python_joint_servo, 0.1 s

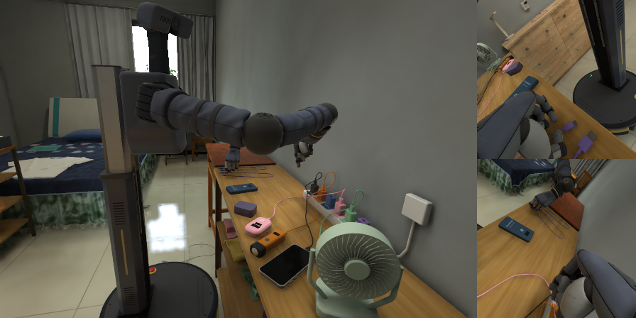R joints 78 42 -75 83 110 -74 -56, 555 -146 184, 0 0 -100, -5 100 0, 0, tips 21 44 80, 17 48 125, 7 44 74, -10 40 66, -21 35 61. L joints 52 70 -81 110 110 -62 -79, 335 248 16, -11 0 -99, 28 96 -3, 6, tips 18 -32 106, 18 -62 108, 6 -44 74, -10 -40 66, -22 -39 60. Torso joints 679. Base. Camera 182 -942 442, 17 95 -28, 99 -17 3
right.servo_j([1.358, 0.730, -1.302, 1.451, 1.922, -1.291, -0.979])
right.gripper.move(0.000)
right.move_thumb(0.021, 0.044, 0.080)
right.move_index(0.017, 0.048, 0.125)
right.move_middle(0.007, 0.044, 0.074)
right.move_ring(-0.010, 0.040, 0.066)
right.move_little(-0.021, 0.035, 0.061)
left.servo_j([0.912, 1.215, -1.419, 1.918, 1.919, -1.088, -1.378])
left.gripper.move(0.006)
left.move_thumb(0.018, -0.032, 0.106)
left.move_index(0.018, -0.062, 0.108)
left.move_middle(0.006, -0.044, 0.074)
left.move_ring(-0.010, -0.040, 0.066)
left.move_little(-0.022, -0.039, 0.060)
torso.move(0.679)
base.move(0.000, 0.000, 0.000)

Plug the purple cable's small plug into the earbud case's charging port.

right.move_index(0.018, 0.048, 0.124)
left.servo_j([0.890, 1.208, -1.425, 1.903, 1.911, -1.059, -1.384])
left.move_little(-0.021, -0.039, 0.060)
